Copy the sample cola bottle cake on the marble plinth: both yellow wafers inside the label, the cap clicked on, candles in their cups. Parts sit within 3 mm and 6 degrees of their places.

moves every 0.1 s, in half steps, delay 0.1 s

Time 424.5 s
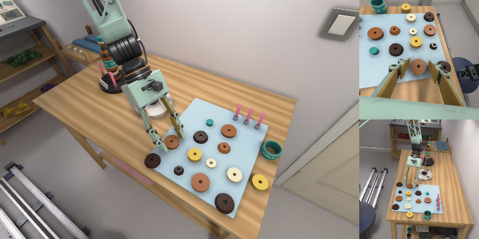C550 R484634335537584459426500433070e438452333

R500500500500500500482
hold
hold
hold
hold
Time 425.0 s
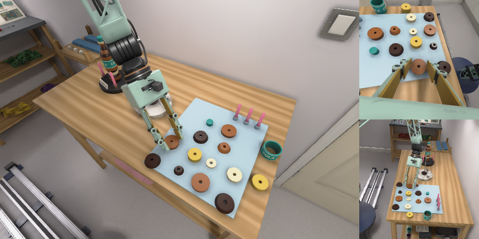C550 R484634335537584459426500433056e438452333

hold
R500500500500500500494
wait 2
R500476500
R500450502
R493424515
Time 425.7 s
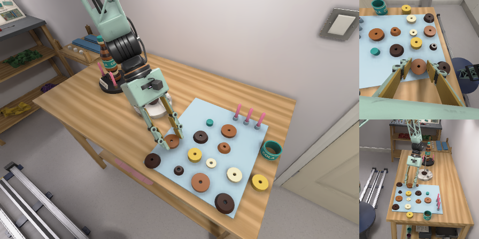C550 R484631335537584459426500433055e437451332

R487416530
R479412547
R474414560498500500500
R473416568
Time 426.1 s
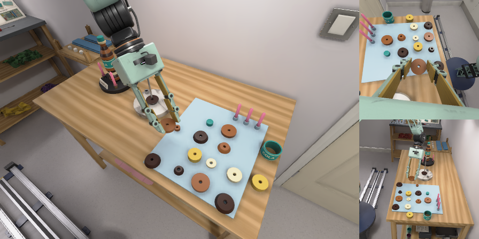C550 R481613343537584461426501432055e431440323

R471416567
R471416567
R473418568
R473418568
